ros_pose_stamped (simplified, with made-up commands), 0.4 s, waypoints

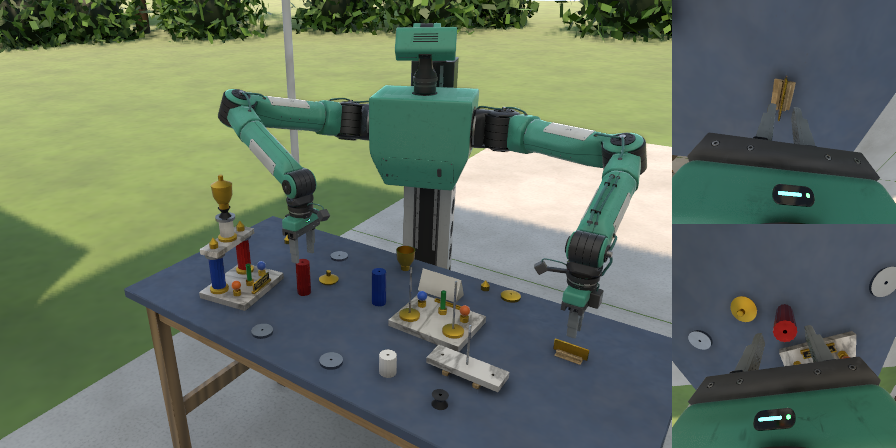R 570 -231 127, 1 0 -100, 97 -26 1, 60. L 660 483 77, 0 1 -100, -95 31 0, 24. Base. Camera 1886 343 869, -86 -31 -42, -33 95 -3
right_pose: {position: {x: 0.5701, y: -0.2306, z: 0.1273}, orientation: {x: 0.794, y: 0.608, z: 0.002, w: 0.002}}
right_gripper: {position: 0.0602}
left_pose: {position: {x: 0.6600, y: 0.4829, z: 0.0769}, orientation: {x: -0.585, y: 0.811, z: 0.002, w: 0.002}}
left_gripper: {position: 0.0240}
base: {forward: 0.0000, left: 0.0000, turn_left: 0.000}

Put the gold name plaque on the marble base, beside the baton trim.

right_pose: {position: {x: 0.5703, y: -0.2305, z: 0.1273}, orientation: {x: 0.794, y: 0.608, z: 0.003, w: 0.002}}
left_pose: {position: {x: 0.6591, y: 0.4826, z: 0.0314}, orientation: {x: -0.589, y: 0.808, z: 0.002, w: 0.001}}
base: {forward: 0.0002, left: 0.0000, turn_left: 0.000}
